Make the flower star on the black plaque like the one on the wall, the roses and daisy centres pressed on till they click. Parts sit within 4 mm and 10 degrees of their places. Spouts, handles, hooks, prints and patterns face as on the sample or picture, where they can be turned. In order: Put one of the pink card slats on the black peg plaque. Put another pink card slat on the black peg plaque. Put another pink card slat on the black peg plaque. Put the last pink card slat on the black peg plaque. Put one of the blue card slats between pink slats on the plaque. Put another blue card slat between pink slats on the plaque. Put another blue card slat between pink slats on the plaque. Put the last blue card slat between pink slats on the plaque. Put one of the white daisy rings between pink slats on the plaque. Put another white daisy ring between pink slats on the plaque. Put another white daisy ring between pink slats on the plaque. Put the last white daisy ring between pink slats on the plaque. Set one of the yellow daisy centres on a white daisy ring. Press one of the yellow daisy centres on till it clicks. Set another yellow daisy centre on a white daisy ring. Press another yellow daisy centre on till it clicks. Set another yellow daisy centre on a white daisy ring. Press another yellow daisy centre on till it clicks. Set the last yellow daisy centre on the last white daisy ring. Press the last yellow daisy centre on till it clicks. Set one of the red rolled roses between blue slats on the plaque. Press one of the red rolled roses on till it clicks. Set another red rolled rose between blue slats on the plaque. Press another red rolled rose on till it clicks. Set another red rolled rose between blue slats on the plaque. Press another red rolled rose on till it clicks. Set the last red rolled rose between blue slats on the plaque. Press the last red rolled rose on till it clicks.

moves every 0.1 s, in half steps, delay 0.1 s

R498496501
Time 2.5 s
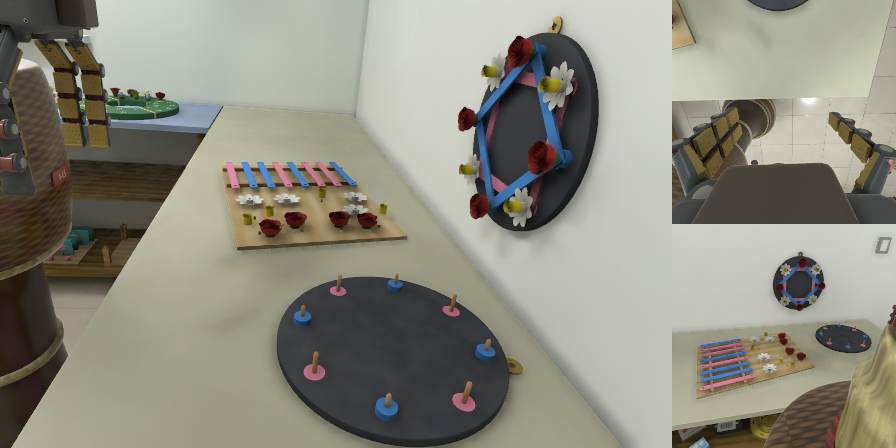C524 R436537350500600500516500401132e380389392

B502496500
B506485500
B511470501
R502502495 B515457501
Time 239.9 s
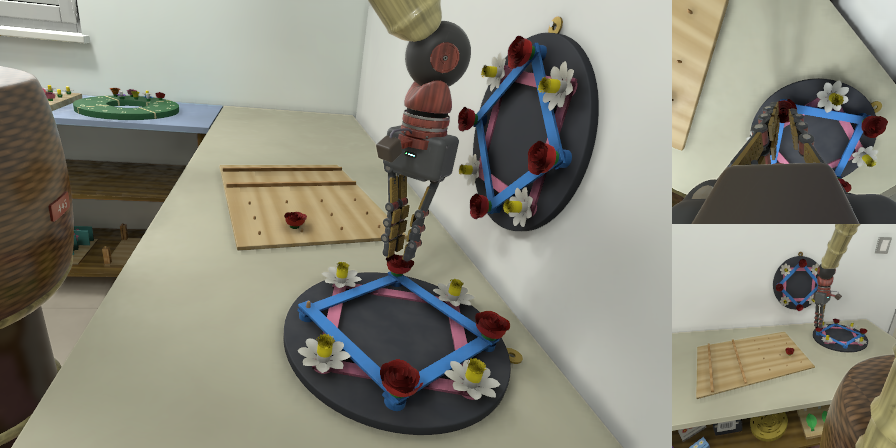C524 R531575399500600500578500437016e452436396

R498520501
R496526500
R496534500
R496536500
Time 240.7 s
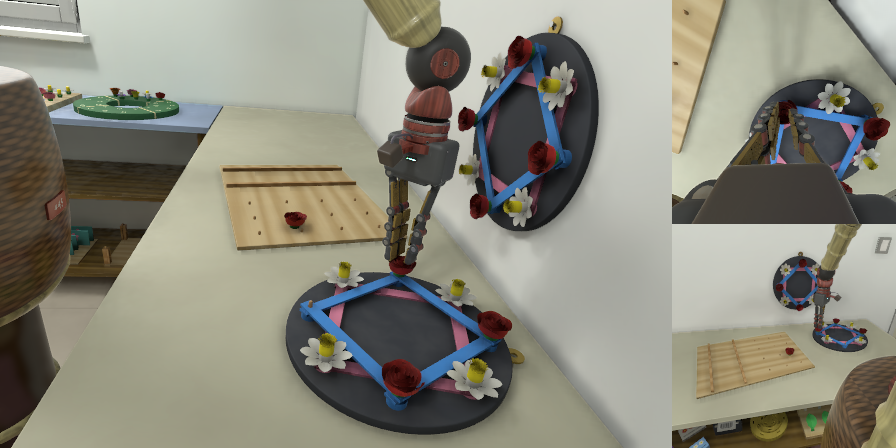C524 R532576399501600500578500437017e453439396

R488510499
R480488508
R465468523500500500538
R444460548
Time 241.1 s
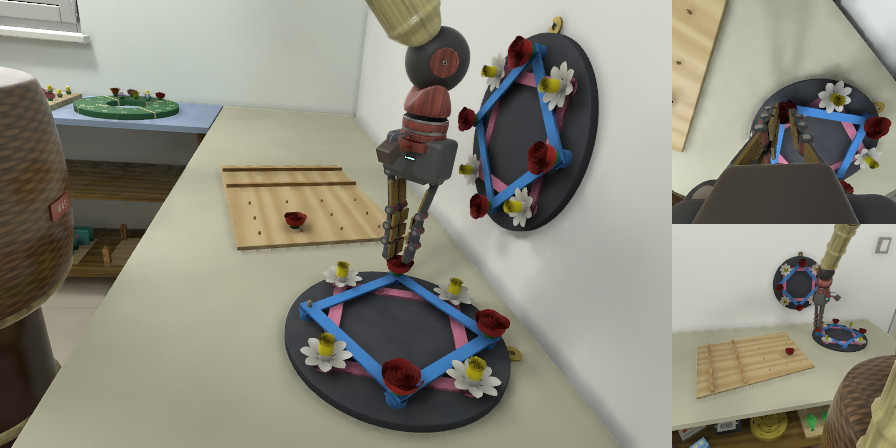C524 R529574401500600500578500437016e450434398

R425468568
R413486579
R416494580
R418498581
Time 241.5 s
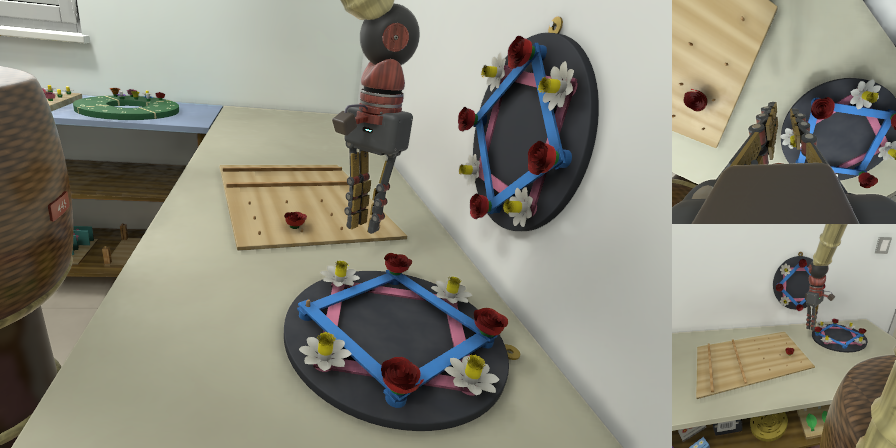C524 R512570417501600500578499437029e442423406

R418498581
R416502580
R416504578
R423516569
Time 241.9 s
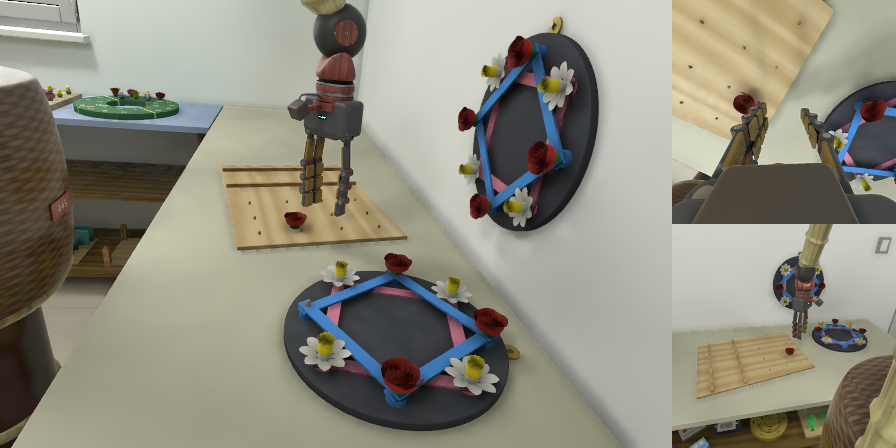C524 R495571434501600499578499437054e434417417

R434528559
R457528538
R481518519
R493506504
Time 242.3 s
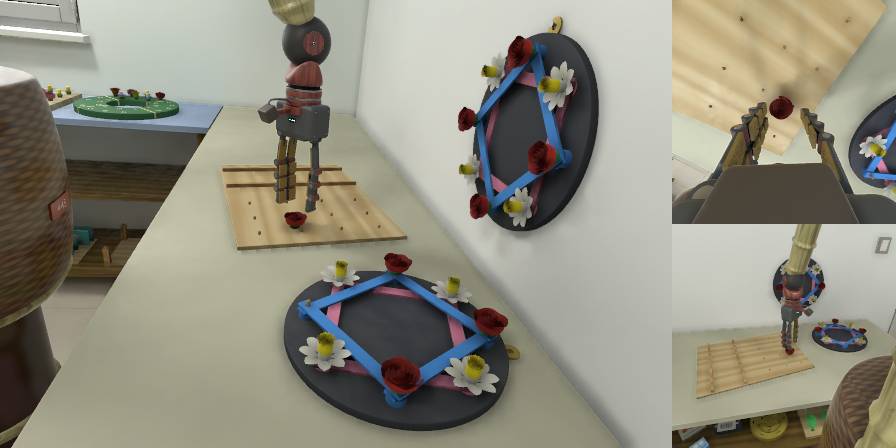C524 R485577444500600499578499437054e432419423

hold
hold
hold
R498506501
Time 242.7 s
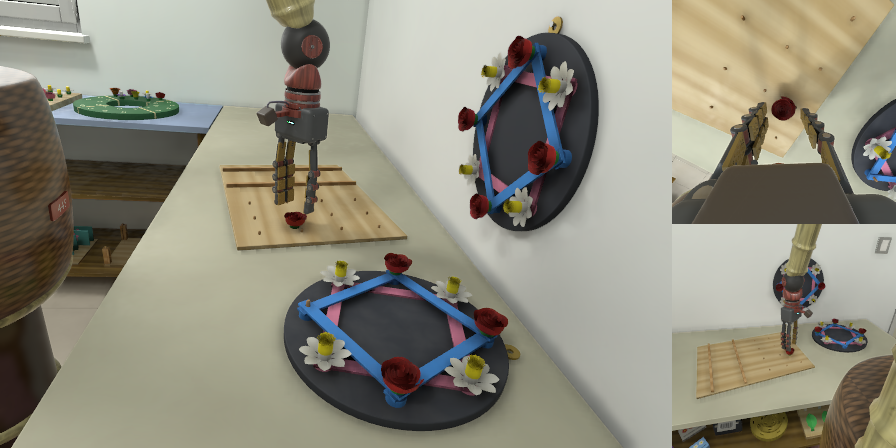C524 R485577444500600500578500437054e432419423

R496518502
R498530501
R500532500500500500475
R496524497
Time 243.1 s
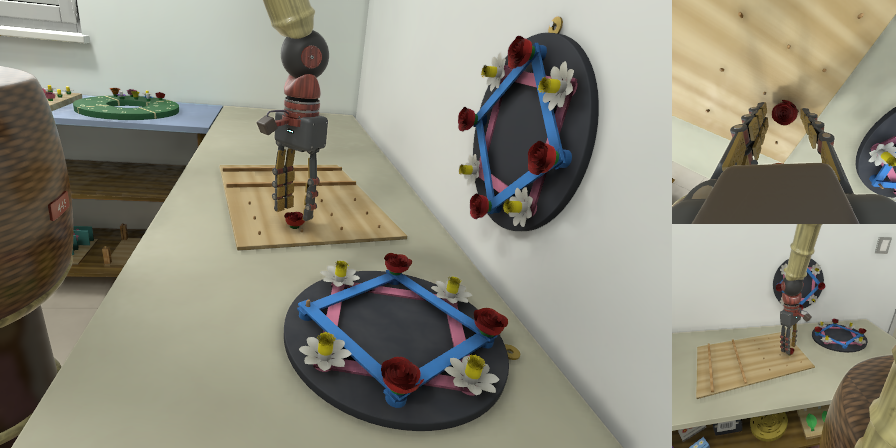C524 R485582444500600500578500437054e434422424

R496510497
R499502498
hold
hold
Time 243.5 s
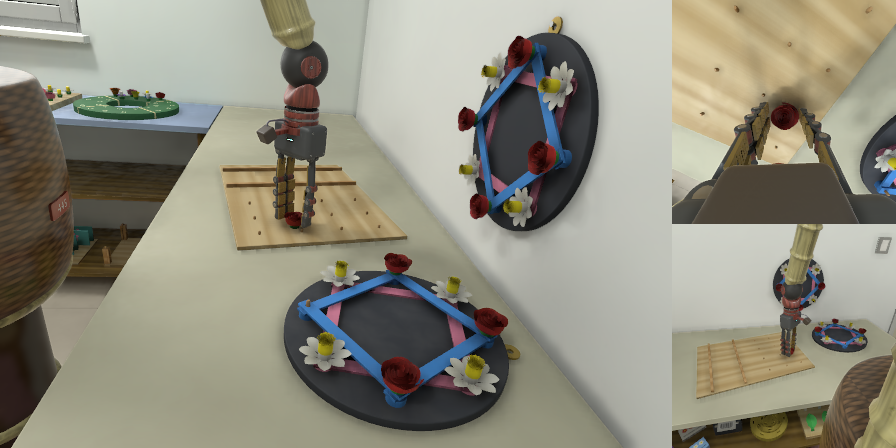C524 R485585444500600500578500437042e435425425

R499496498
hold
hold
hold
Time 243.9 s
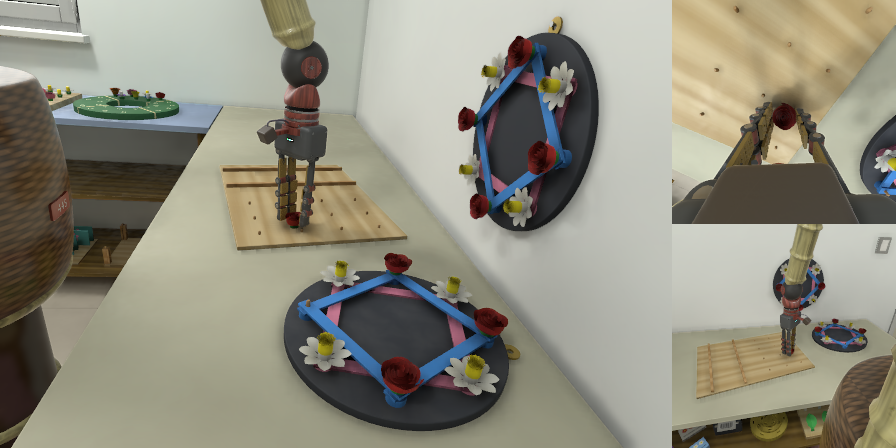C524 R485585444500600500578500437033e435425425

hold
R498496496
hold
hold
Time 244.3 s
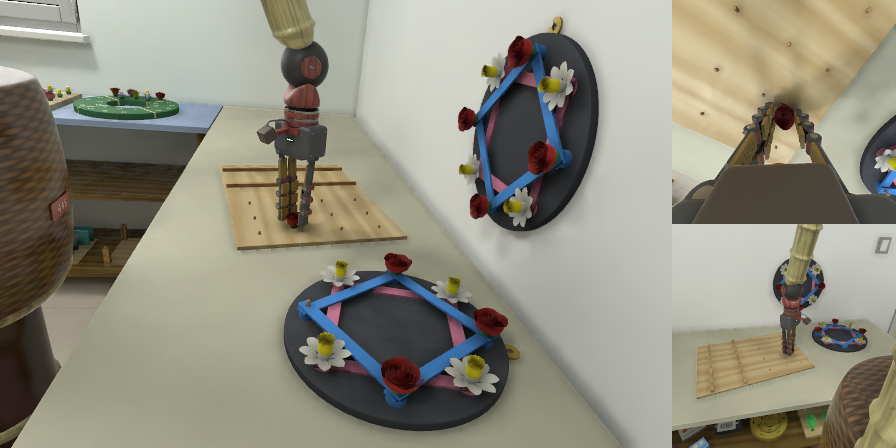C524 R485585444500600500578500437030e435424425

R498498496
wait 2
R499490498
R498480496
R501460484
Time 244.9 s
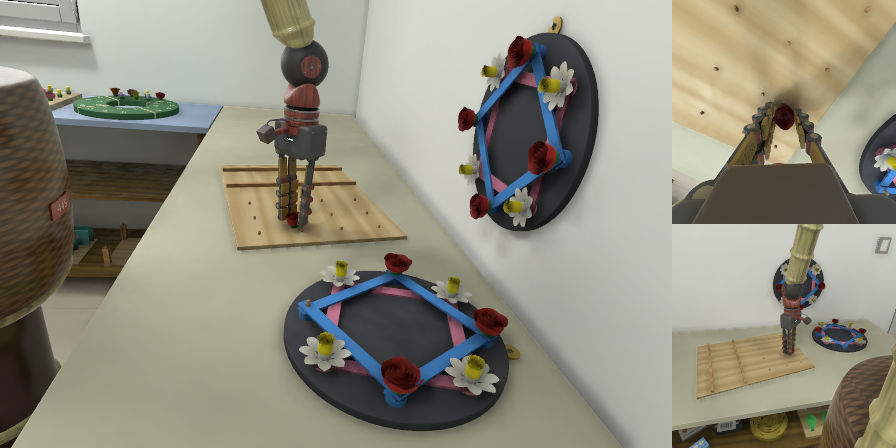C524 R485583444500600500578500437030e435423424

R503442467
R508434442
R512440419
R514456407
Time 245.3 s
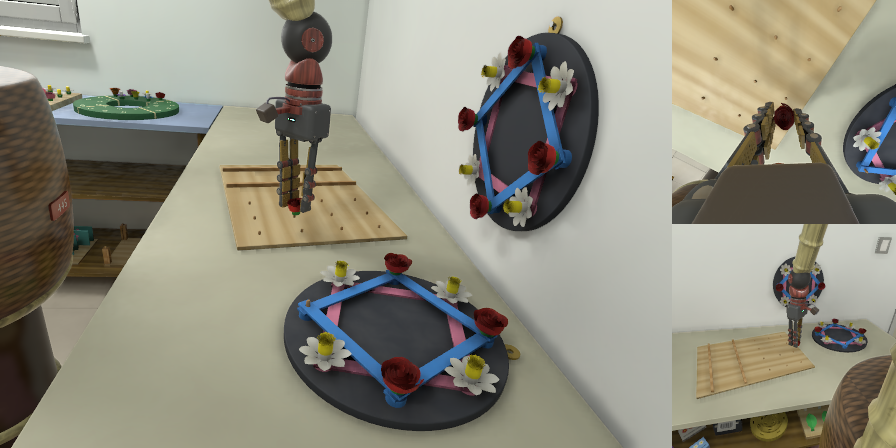C524 R486571433500600500578500437030e431414416

R514470402
R514486402
R514494402
R514498402
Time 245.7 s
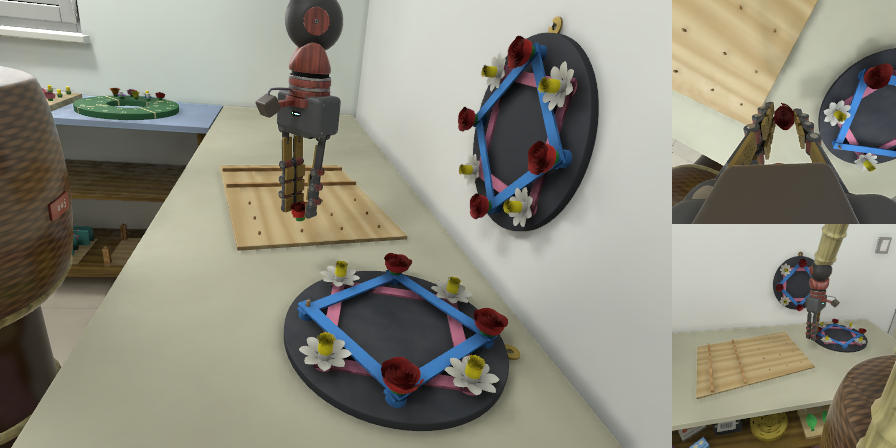C524 R490568412500600500578500437030e431412404

R513496400
R513496400
R513498403
R513502405
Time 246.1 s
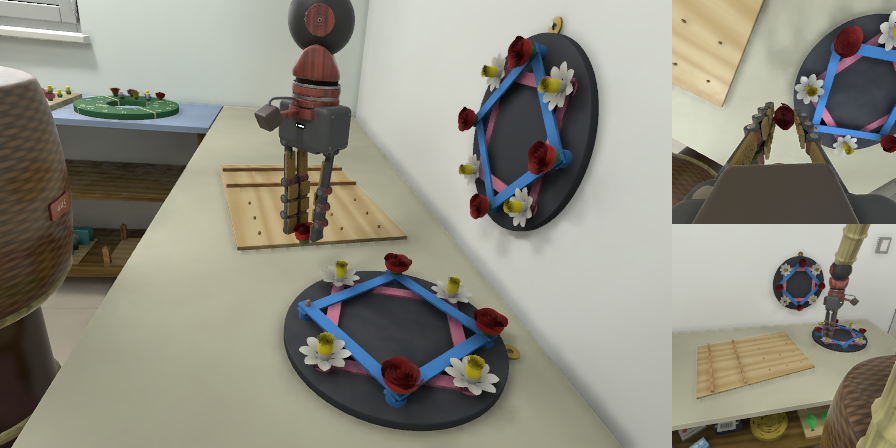C524 R494568392500600501578501437030e433413392

R513504408
R512510419
R508518437
R504516464
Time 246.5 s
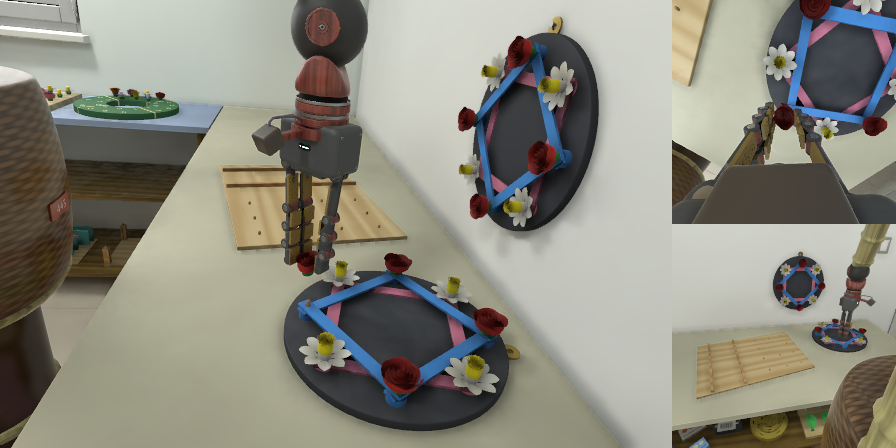C524 R496570376500600501578501437030e435415384

R501510484
hold
hold
hold
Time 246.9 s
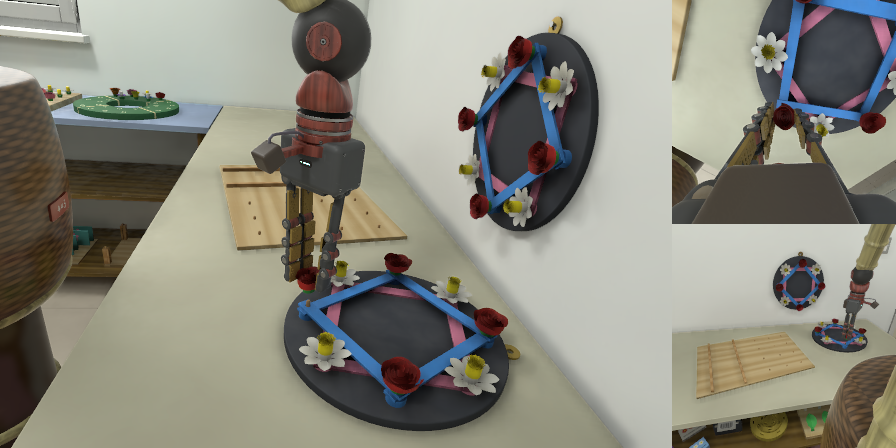C524 R497572372500600500578500437033e436418381

hold
hold
hold
hold
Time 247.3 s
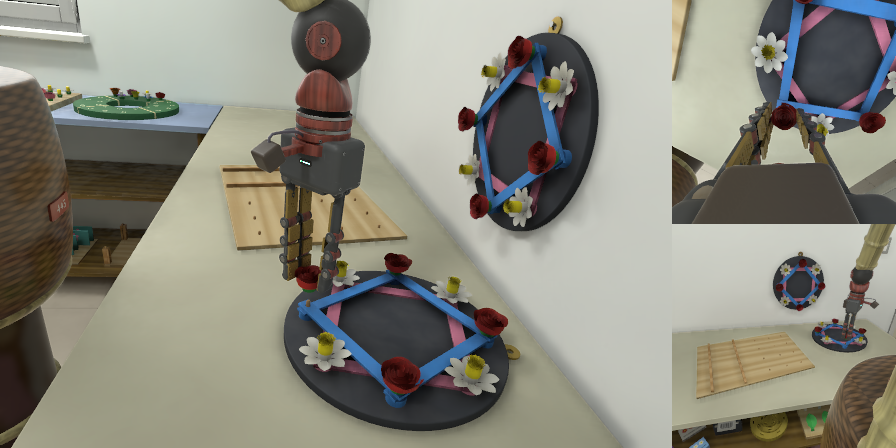C524 R497572372500600500578500437038e436418381

R497496504
hold
hold
hold
